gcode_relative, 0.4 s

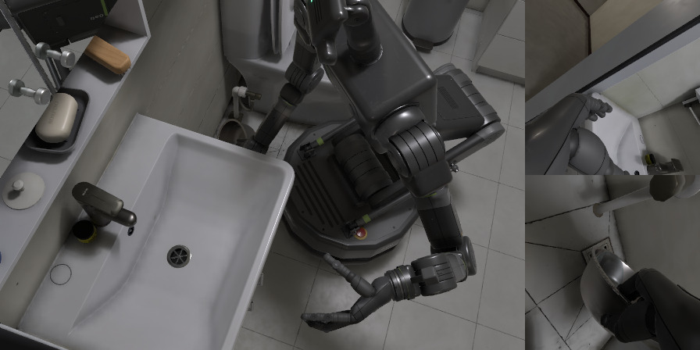R 257 -287 160, -58 -22 -78, 75 -53 -41, 0, tips 17 40 124, 21 54 125, 6 50 125, -12 48 122, -27 53 110. L 441 394 897, 68 -74 -2, -71 -66 23, 96, tips 15 12 123, 21 -106 124, 4 -106 125, -13 -107 122, -28 -104 102. Camera 653 541 1838, -21 -39 -90, -90 43 2

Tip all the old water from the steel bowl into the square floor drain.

T1 G91 G1 X5.6 Y-2.1 Z4.3 A1.9 B4.7 C0.4 S0.0
